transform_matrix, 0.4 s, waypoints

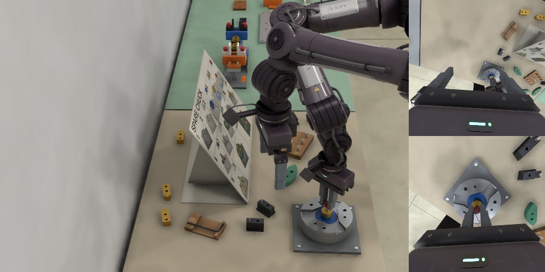R 322 -43 101, 0 0 -100, 55 -84 0, 14. L 506 81 367, 0 0 -100, 0 -100 0, 110. Base. Camera 757 979 1161, -10 -79 -61, -98 16 -5
right matrix: 0.836 0.548 -0.001 0.322 0.548 -0.836 0.003 -0.043 0.001 -0.002 -1.000 0.101; gripper: 0.014
left matrix: 1.000 0.000 -0.002 0.506 0.000 -1.000 0.001 0.081 -0.002 -0.001 -1.000 0.367; gripper: 0.110
base: 0.000 0.000 0.000

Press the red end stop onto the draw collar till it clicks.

right matrix: 0.836 0.548 0.001 0.322 0.548 -0.836 0.002 -0.043 0.002 -0.002 -1.000 0.097; gripper: 0.000
left matrix: 1.000 0.000 -0.001 0.506 0.000 -1.000 0.001 0.082 -0.001 -0.001 -1.000 0.367
